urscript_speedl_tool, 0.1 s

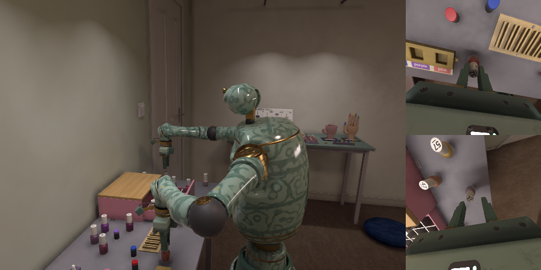R -208 550 1506, -1 100 0, 17 0 99, 37. L -122 594 830, 0 100 0, 17 0 99, 20. Base. Camera 661, 0 23 97, 100 -1 0

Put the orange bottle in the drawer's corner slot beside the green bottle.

speedl(in_tool([0.000, 0.000, 0.000, 0.00, 0.00, 0.00]), a=5) # right
rq_move(170) # right
speedl(in_tool([0.007, 0.010, -0.133, 0.00, 0.00, 0.00]), a=5) # left
rq_move(255) # left
set_base([0.000, 0.000, 0.00])
